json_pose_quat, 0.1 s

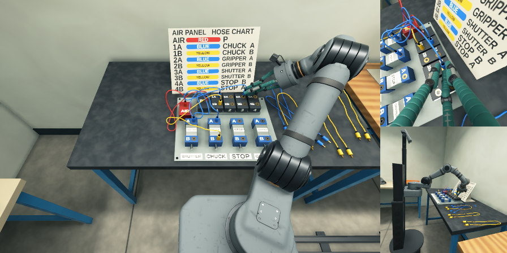R 627 -99 92, 18 69 -70, 93 12 36, 16. Base. Head 0 55. Camera 12 168 689, 57 0 -82, 0 -100 0
{"arm": {"position": [0.627, -0.099, 0.092], "rotation": [0.148, -0.561, -0.732, -0.357], "gripper": 0.016}, "base": [0.000, 0.000, 0.000], "head": [-0.002, 0.960]}

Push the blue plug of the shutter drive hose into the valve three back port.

{"arm": {"position": [0.627, -0.098, 0.087], "rotation": [0.148, -0.562, -0.733, -0.355], "gripper": 0.000}}
